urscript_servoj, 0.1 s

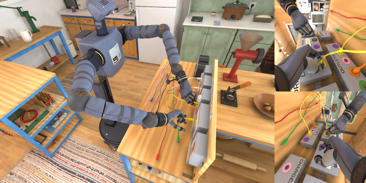R joints 107 60 -131 88 -1 18 25, 666 -308 1033, 82 0 -57, 0 100 0, 16, tips 14 25 125, 15 69 125, 6 43 74, -10 40 66, -21 39 60. L joints 101 2 -124 71 35 -12 21, 696 -126 1035, 78 -4 -62, 3 100 -3, 4, tips 14 -35 124, 16 -61 126, 6 -46 62, -11 -43 55, -23 -42 51. Torso joints 745. Base. Camera 633 -750 1691, -32 64 -70, 92 38 -7
servoj([1.8694, 1.0413, -2.2801, 1.5301, -0.0100, 0.3152, 0.4388]) # right
rq_move(213) # right
set_thumb([0.014, 0.025, 0.125]) # right
set_index([0.015, 0.069, 0.125]) # right
set_middle([0.006, 0.043, 0.074]) # right
set_ring([-0.010, 0.040, 0.066]) # right
set_little([-0.021, 0.039, 0.060]) # right
servoj([1.7587, 0.0367, -2.1597, 1.2308, 0.6148, -0.2071, 0.3735]) # left
rq_move(245) # left
set_thumb([0.014, -0.035, 0.124]) # left
set_index([0.016, -0.061, 0.126]) # left
set_middle([0.006, -0.046, 0.062]) # left
set_ring([-0.011, -0.043, 0.055]) # left
set_little([-0.023, -0.042, 0.051]) # left
set_torso([0.745])
set_base([0.000, 0.000, 0.0000])

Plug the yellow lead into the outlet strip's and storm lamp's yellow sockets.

servoj([1.8723, 1.0427, -2.2819, 1.5339, -0.0111, 0.3130, 0.4397]) # right
rq_move(214) # right
set_thumb([0.015, 0.024, 0.124]) # right
set_middle([0.006, 0.044, 0.073]) # right
set_ring([-0.010, 0.041, 0.065]) # right
set_little([-0.022, 0.039, 0.060]) # right
servoj([1.7596, 0.0404, -2.1571, 1.2397, 0.6121, -0.2116, 0.3736]) # left
rq_move(255) # left
set_thumb([0.016, -0.052, 0.118]) # left
set_index([0.019, -0.042, 0.119]) # left
set_little([-0.022, -0.042, 0.051]) # left
set_base([0.000, 0.000, 0.0003])
